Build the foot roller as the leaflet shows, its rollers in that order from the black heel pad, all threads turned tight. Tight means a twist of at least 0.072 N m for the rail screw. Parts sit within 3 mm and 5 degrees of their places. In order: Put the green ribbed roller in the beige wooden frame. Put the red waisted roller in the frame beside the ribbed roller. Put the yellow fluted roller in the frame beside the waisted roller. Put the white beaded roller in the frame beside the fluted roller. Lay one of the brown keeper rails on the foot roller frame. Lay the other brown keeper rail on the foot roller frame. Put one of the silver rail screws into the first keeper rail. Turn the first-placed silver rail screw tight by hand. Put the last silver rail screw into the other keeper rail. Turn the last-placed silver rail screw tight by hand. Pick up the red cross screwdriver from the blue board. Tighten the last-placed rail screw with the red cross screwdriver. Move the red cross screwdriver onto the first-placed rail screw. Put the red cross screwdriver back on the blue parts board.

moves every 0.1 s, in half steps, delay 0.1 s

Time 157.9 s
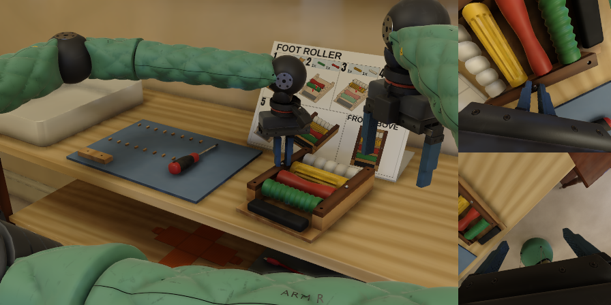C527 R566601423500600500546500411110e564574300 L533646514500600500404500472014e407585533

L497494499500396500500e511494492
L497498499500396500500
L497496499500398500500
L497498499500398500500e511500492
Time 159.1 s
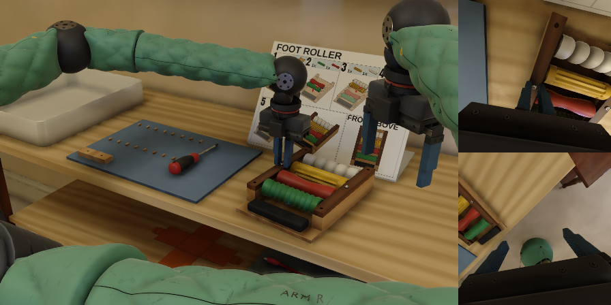C527 R566601423500600500546500411110e564574300 L533646514500600500588500452014e408578531

L496496500500398500500
L497494499502400499500e513494491
L497498499500398500500
L497498499499398498500e513494491
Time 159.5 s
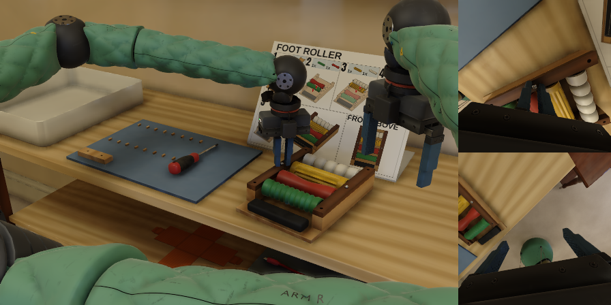C527 R566601423500600500546500411110e564574300 L533646514500600500596500527014e408575531

L498496501500400500500
L498494501500406500500e518494488
L497498499500440500500
hold
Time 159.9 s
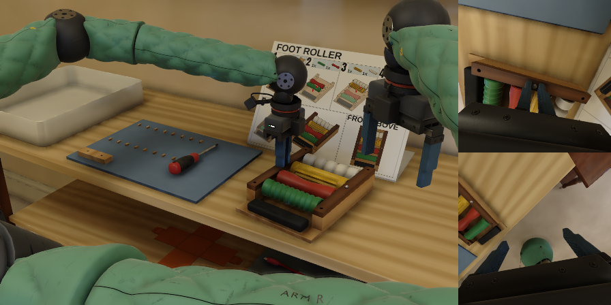C527 R566601423500600500546500411110e564574300 L534646514500600500551500586014e409571530

hold
hold
hold
L497496499502500499486
hold
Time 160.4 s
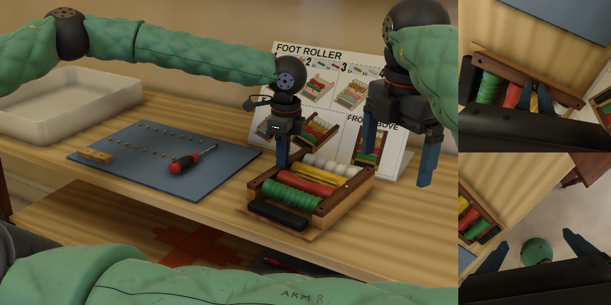C527 R566601423500600500546500411110e564574300 L533646514500600500543500590014e409571529

hold
hold
hold
hold
L497496499500506500500
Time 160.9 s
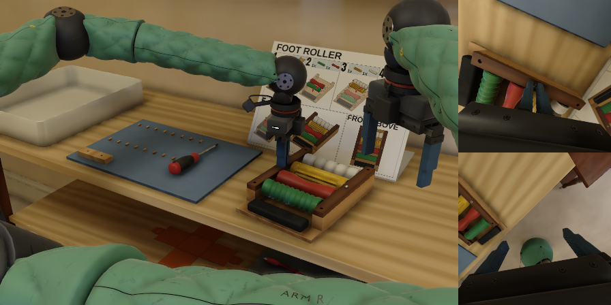C527 R566601423500600500546500411110e564574300 L533646514500600501543500590008e409570529

L497496499500542500500
L497496499500582500500e511526499
L497496499498600501500
L497496499498602501500e514528497
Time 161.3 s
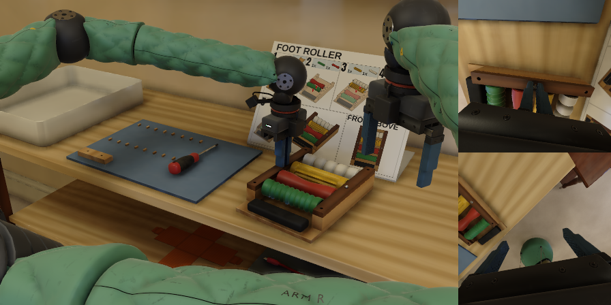C527 R566601423500600500546500411110e564574300 L533646514500600501576500564008e408572530

L498496501499602498500
L498496501499602498500e508524498
L498496501500600500500
L498496501502600499500e512522496
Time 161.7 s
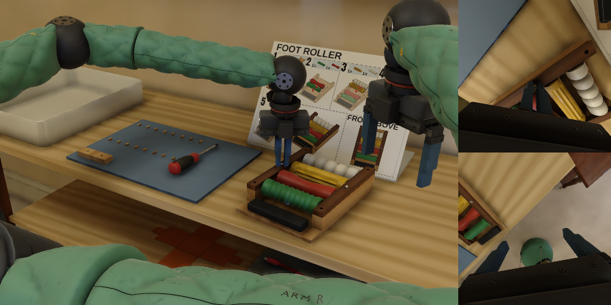C527 R566601423500600500546500411110e564574300 L533646514500600500600500492008e408576531

L500496500500602500500
L500496500500602500500e513524495
L499496498499602498500
L499496498499604498500e512522496
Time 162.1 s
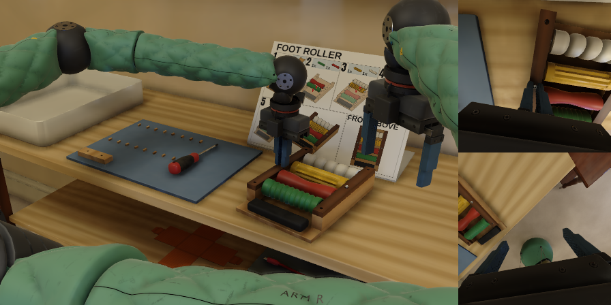C527 R566601423500600500546500411110e564574300 L533646514499600500566500425008e408579531

L499496498499604498500
L499496498500602500500e512516493
L499496498502602499500
L499496498500604500500e512516493
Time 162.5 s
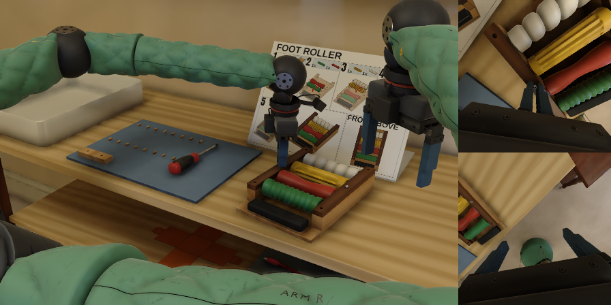C527 R566601423500600500546500411110e564574300 L533646514499600500493500400008e408581532

L498496496499602498500
L498496496499600498500e513520495
L498496496500600500500
L498496496500602500500e512516493
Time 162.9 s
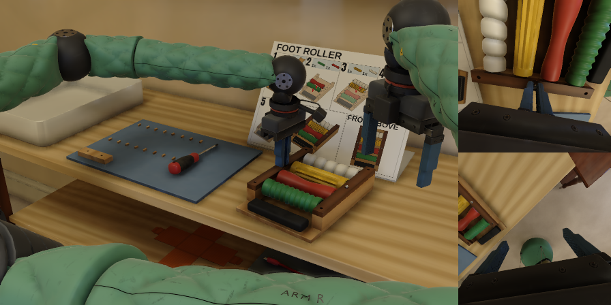C527 R566601423500600500546500411110e564574300 L533646515500600500425500434008e407583532

L498496496500604500500
L498496496500602500500e512514493
L497496495498602501500
L497496495498602501500
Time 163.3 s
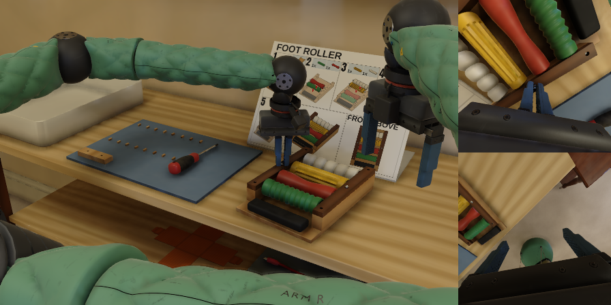C527 R566601423500600500546500411110e564574300 L533646515500600501400500506008e407585533

L498496496500602500500e512518493
L498496496500602500500
L498496496500604500500e514512492
L496496497498600501500
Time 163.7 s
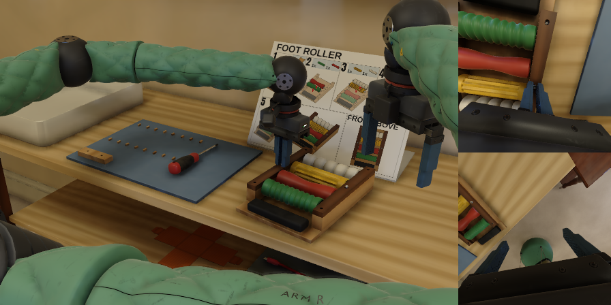C527 R566601423500600500546500411110e564574300 L533646514500600501434499575008e408587533

L496496497498602501500e514510492
L496496497498594501500
L496496497499558498500
L496496497499520498500
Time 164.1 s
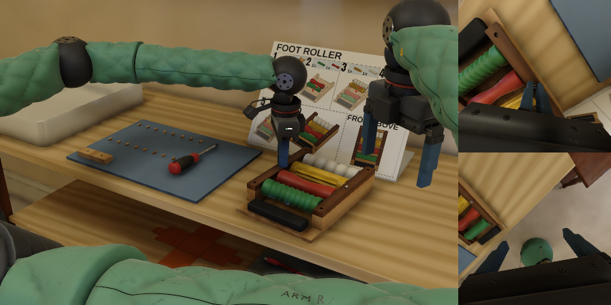C527 R566601423500600500546500411110e564574300 L533646514500600500498500600008e408588533

hold
hold
L496496497501498502510
L496496497500498500506
hold
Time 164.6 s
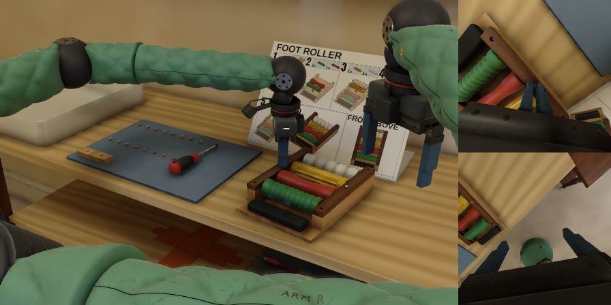C527 R566601423500600500546500411110e564574300 L533646514500600501503499600008e407588533

hold
hold
hold
L498496501500494500500
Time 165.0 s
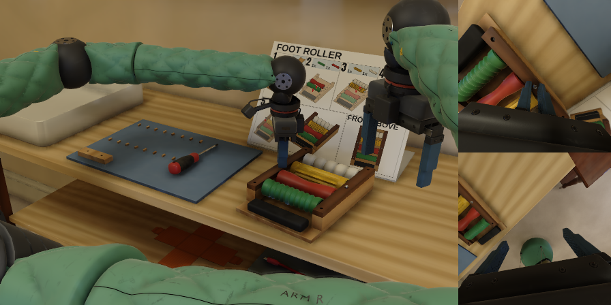C527 R566601423500600500546500411110e564574300 L533646514501600500502500600014e407588533

L498496501500456500500
L497496499500416500500e518498491
L497496499500400500500
L497494499500396500500
